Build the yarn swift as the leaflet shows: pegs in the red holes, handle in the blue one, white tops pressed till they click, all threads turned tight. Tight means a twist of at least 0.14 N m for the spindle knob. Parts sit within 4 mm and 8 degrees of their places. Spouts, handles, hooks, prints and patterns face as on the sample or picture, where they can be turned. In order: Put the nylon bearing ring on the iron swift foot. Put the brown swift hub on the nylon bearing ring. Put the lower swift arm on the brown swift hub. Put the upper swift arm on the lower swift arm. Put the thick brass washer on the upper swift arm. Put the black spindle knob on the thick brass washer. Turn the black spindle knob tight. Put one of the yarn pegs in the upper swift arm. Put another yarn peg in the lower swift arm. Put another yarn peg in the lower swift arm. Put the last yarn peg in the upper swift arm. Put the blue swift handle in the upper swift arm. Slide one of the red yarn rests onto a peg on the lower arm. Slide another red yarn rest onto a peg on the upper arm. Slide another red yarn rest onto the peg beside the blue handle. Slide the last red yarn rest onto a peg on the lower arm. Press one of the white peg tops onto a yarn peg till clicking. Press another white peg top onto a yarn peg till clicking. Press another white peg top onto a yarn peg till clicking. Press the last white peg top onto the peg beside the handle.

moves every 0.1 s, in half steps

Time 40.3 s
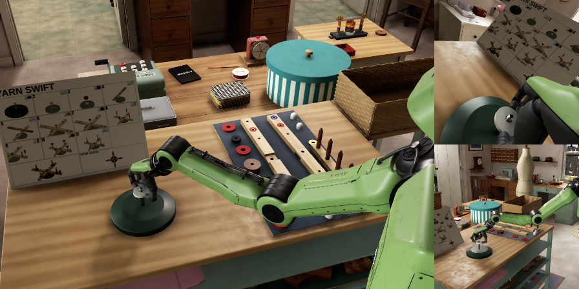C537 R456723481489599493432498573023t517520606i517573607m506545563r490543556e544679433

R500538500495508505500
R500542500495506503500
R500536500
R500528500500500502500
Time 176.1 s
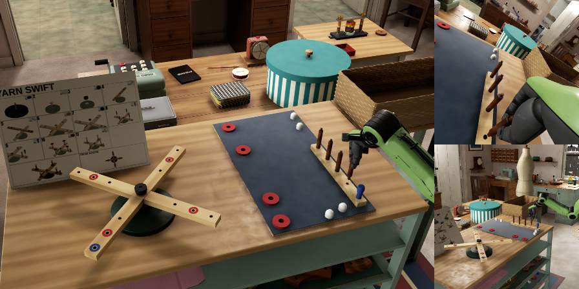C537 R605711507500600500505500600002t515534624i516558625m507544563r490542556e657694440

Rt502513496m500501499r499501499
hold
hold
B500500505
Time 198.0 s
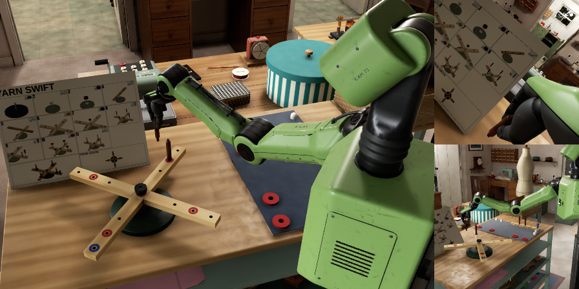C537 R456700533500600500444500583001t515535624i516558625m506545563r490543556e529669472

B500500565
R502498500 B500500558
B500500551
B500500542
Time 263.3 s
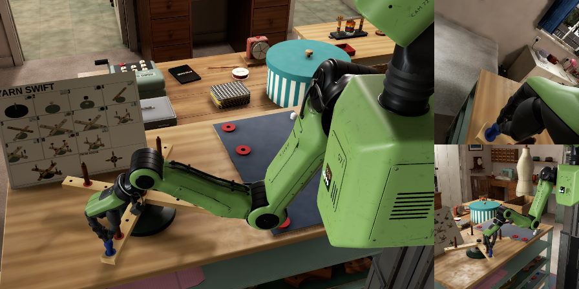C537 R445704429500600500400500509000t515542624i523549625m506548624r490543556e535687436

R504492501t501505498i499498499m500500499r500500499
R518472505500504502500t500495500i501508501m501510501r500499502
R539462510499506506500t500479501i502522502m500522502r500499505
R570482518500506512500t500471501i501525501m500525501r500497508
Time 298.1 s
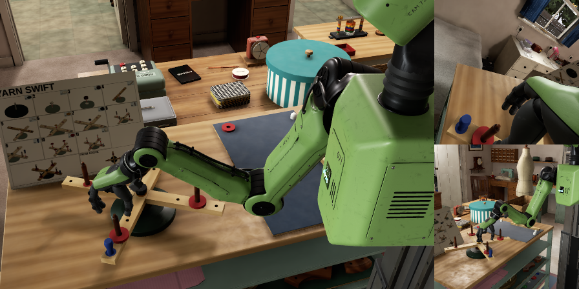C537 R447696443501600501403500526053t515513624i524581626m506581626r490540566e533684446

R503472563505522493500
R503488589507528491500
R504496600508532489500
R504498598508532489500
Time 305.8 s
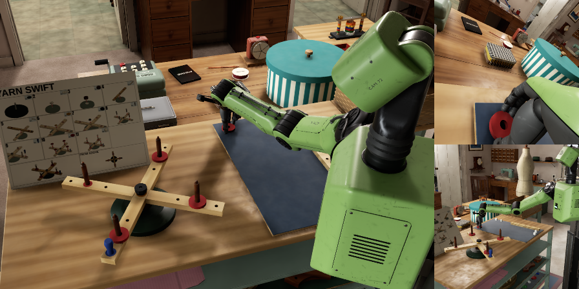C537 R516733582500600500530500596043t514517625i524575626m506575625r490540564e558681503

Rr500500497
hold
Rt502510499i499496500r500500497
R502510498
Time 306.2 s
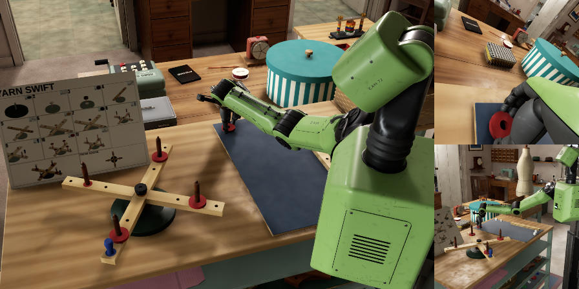C537 R516733582500600500530500596042t514517624i524574625m506574625r490540560e558681503

R502502498500502500500r500501497
R502490498500504500500
R502462498500506498500
R498432498498508498500r500501499
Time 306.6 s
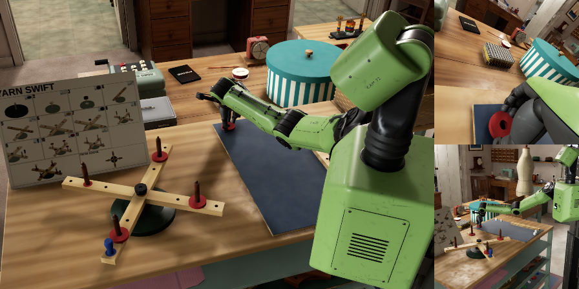C537 R516730582500600500532500595042t515518625i524574626m506574625r490541557e559681503

R493416493498506500500t501508499m500496499
R484416486496502499500t500507499i500497499m500497499r500501500
R461434466490492499500
R439452447484482498500t500508499m500496499
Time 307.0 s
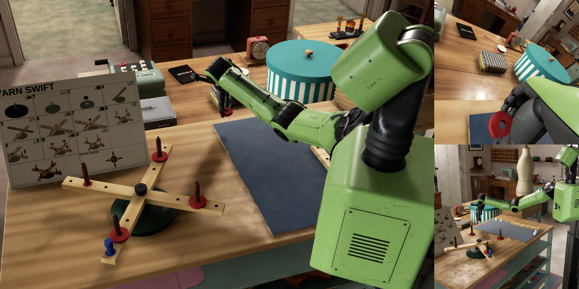C537 R512713579501600496532503595042t515517625i524574625m506574625r490542557e556676505

R427466435480474497500t501509499i499496500m500495499
R423474432480470497500r500501499
R421478432482468497500
R421478434484468500500t500510498
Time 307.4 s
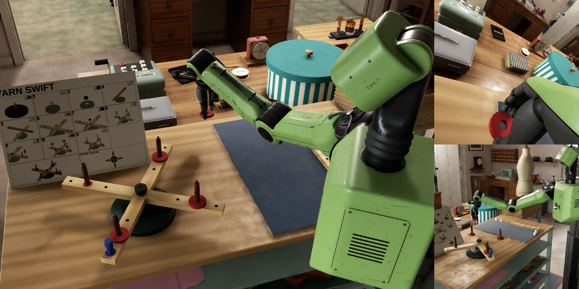C537 R496707563506598483512516598042t515517625i524574626m506574625r490543556e545674501

R421478432486468500500i500496499
R421478432488466500500t500507499i500497499m500497499
R421478432490466501500m500496499r500499501
R423478432492466503500t500508499
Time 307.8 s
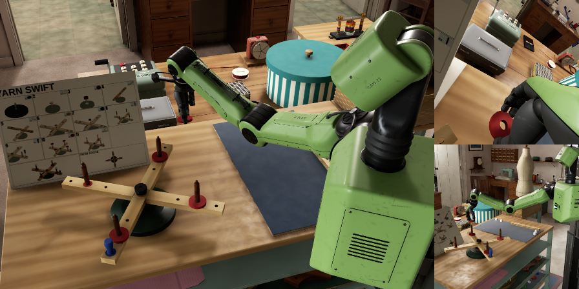C537 R479702548511596476487526596042t515518624i524574625m506574625r490543556e534672495

R425480432493464503500t500509499i499496500m500495499
R423478432493464503500r500501499
R423478432495464505500
R425478432497466506500i500496499
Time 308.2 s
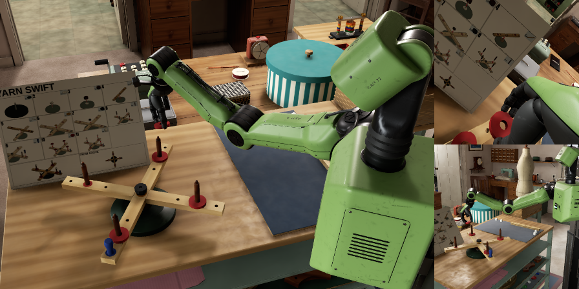C537 R463698533515596475461529587042t515518624i524574626m506574625r490543556e524669488

R427478433499466506500
R427478431501464508500
R427480431505464509500
R429478431504466511500
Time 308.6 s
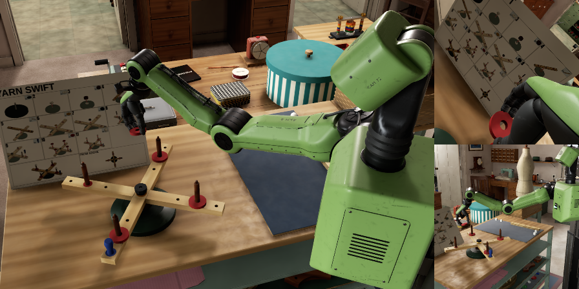C537 R447693519516597480437526574042t515518624i524574625m506574625r490543556e516666479

R429478431504468511500
R431478431506468511500
R433480432508466513500
R433480432510468514500
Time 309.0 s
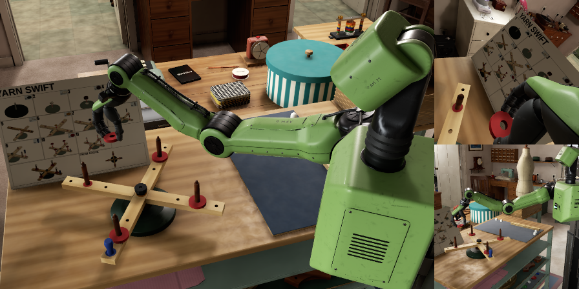C537 R432689504512599489419516556042t515518624i524574625m506574625r490543556e510663471

R435480432510470516500
R439482434512472516500
R449496446510476514500
R463508462506484511500
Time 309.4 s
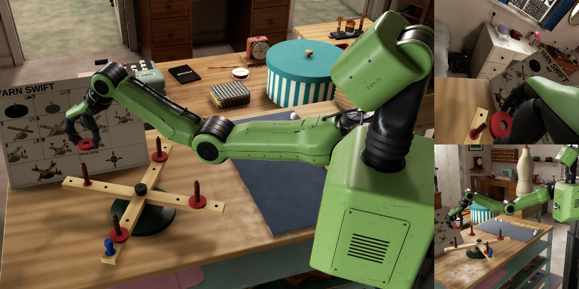C537 R419686491503600498408503538042t515518624i524574625m506574625r490543556e506661463

R481510479503492507500
hold
hold
R500500498500500500500
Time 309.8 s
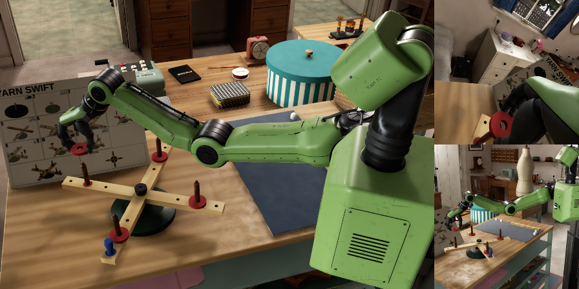C537 R417687489500600500406500535042t515518624i524574625m506574625r490543556e506662461

R500504498
R500518500
R500532502500498498500
R499540504
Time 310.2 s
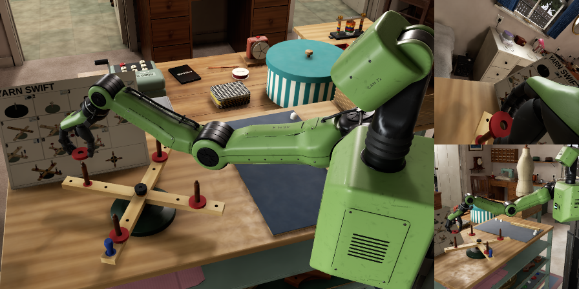C537 R416692489501600500406501534042t515518624i524574625m506574625r490543556e506663461

R497540504502498498500
R498532502
R500526500
R500522498
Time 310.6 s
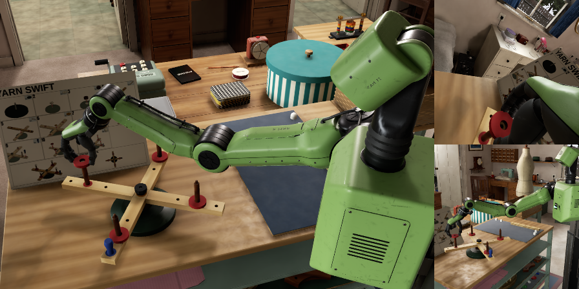C537 R416699489501600501406501533042t515518624i524574625m506574625r490543556e507665461

R502522498
R500528500
R500536500
R500542500
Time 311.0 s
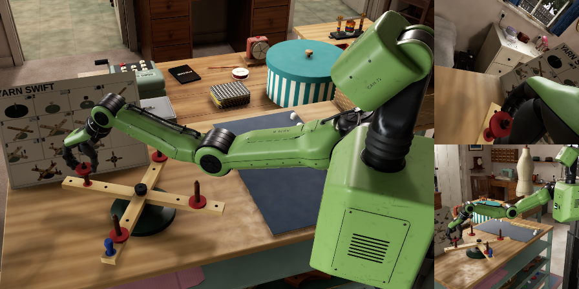C537 R416705489501600501406501533042t515518624i524574625m506574625r490543556e508668461

R500544500
R500544498
R500542498
R500534498
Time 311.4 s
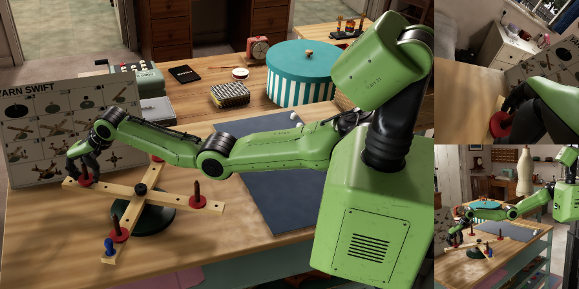C537 R416714489501600501406501533042t515518624i524574625m506574625r490543556e509670460

R500526500
R500514500
hold
hold
Rt500505499i500498500m500497499
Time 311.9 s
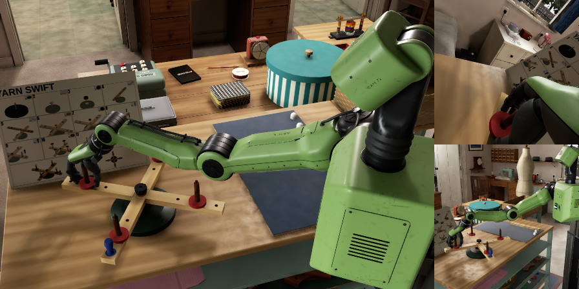C537 R416717489501600501406501533042t515517624i524574625m506574625r490543556e509671460

Rt500499500i500499500m500499500
Rt500499500i500502500m500502500
Rt500498500i500503500m500503500
Rt500497500i500504500m500504500
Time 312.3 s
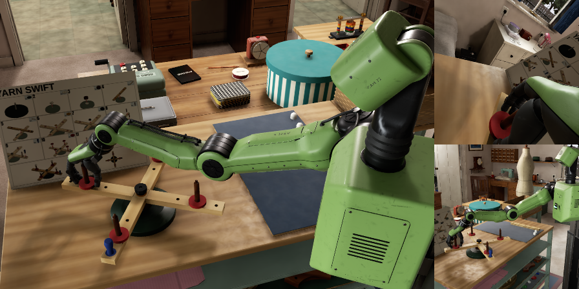C537 R416717489501600501406501533046t514515624i524576625m506577625r490543556e509671460

Rt500496500i500504500m500504500
Rt500498500
Rm500501500
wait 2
R500474500
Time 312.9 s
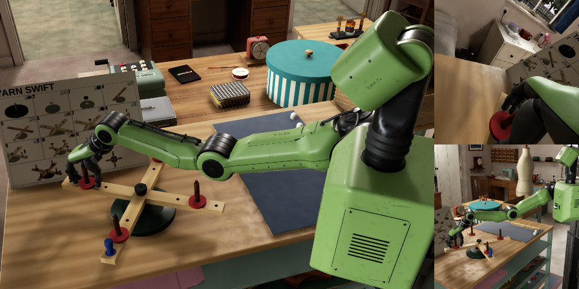C537 R416717489501600501406501533052t514513624i524579625m506580625r490543556e509671460

R500450500500500498500
R500436500r500498504
R500436500r500499505
R500436500500500500500i499501500r500499505
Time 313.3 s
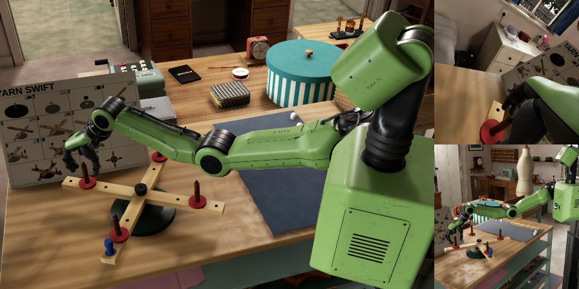C537 R416705489502600501406501533052t514512624i524580625m506580625r490542559e508668461

R504440503500502500500t501505500i499496500m500496500r500498507
R518450515496508497500i500495500m500495500
R534464529493516493500t500505500i500495500m500495500
R550482546490524488500t500504500i500495500m500495500
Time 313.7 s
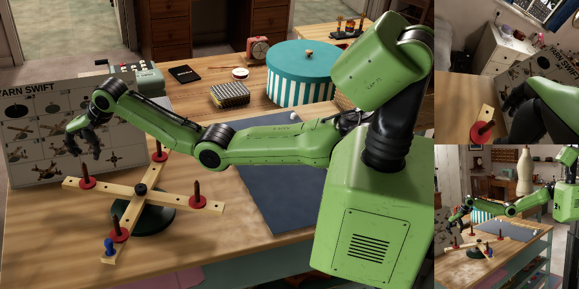C537 R420694492504600498408504539043t515517624i524575625m506575625r490540566e508666463

R560498557488530486500t500504500
R566506560488534486500t500504500
R568504561490534488500t500504500i500498500m500498500r500500499
R570504561492534489500t500502500i500499500m500499500r500501500
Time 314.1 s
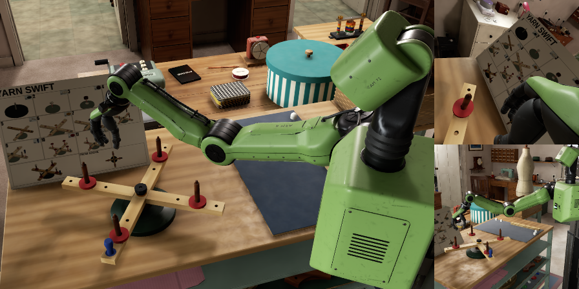C537 R434694505512599488421517559034t515522624i524571625m506571625r490540566e512668471

R572506561493536491500
R572504561495536491500m500501500
R574504561495536491500
R572504561497536493500
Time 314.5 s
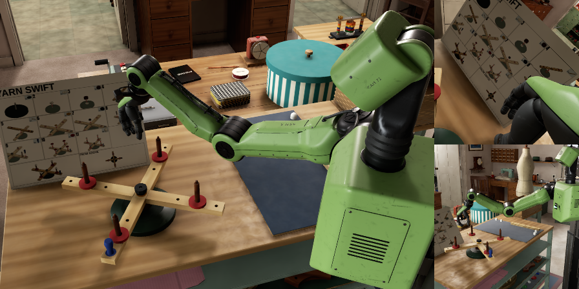C537 R450695518513597480441524577033t515523624i524571625m506571625r490541566e519671479

R574506561499536494500
R576504560501536494500
R576504560503536496500
R574504557505536497500
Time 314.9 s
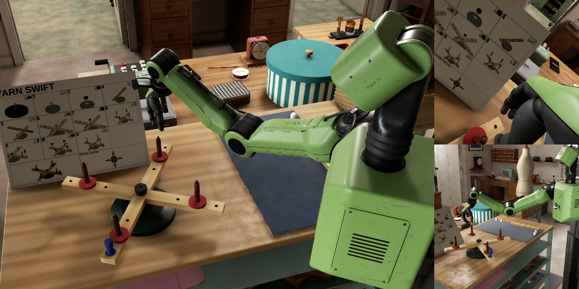C537 R465696531511597477466525591033t515523624i524571625m506572625r490541566e527674487

R576504558507536497500
R574504557508536499500
R575504555508536499500
R577504556510536499500
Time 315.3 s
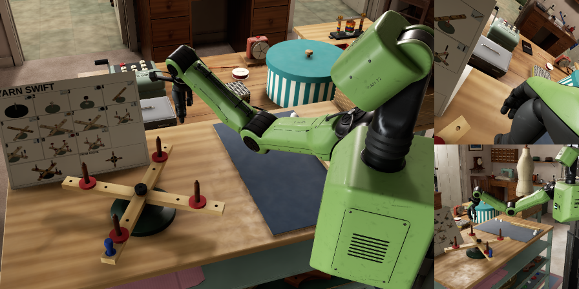C537 R481696543506598480492520598033t515523624i524571625m506572625r490541566e538677495

R577504556512536500500
R575506553512534500500
R575514553514534498500
R575530553514532498500
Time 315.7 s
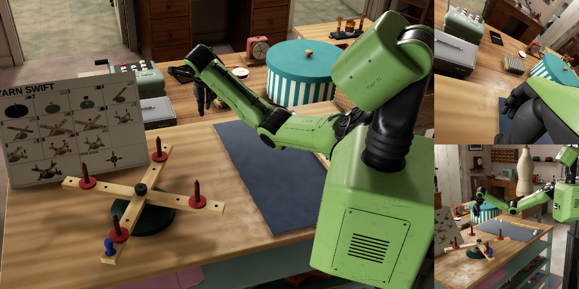C537 R498698556502599489519511598033t515523624i524571625m506572625r490541566e549678501

R571550551514530498500
R557574541514524500500
R540590528512516500500
R524586516506508501500
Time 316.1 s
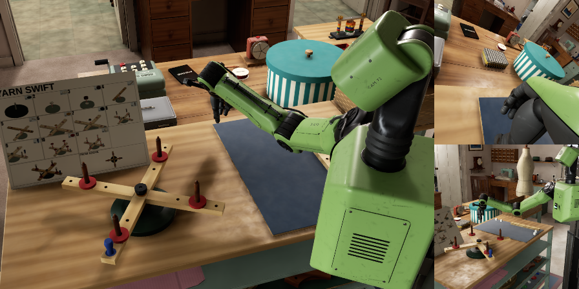C537 R510713565501600498536501593033t515523624i524571625m506572625r490541566e560683502

R511570506504502501500
R504540501
hold
R500500498500500500500
